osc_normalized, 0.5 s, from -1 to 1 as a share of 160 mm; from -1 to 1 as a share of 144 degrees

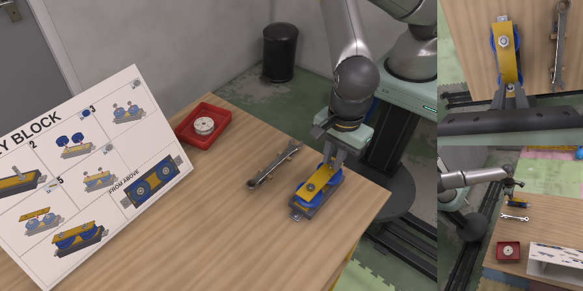R 587 37 82, 0 0 -100, -4 -100 0, 16. Camera 1095 220 662, -46 -52 -72, -70 71 -6

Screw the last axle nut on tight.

[-0.002, 0.000, -0.010, 0.000, 0.000, -0.167, 0.77]
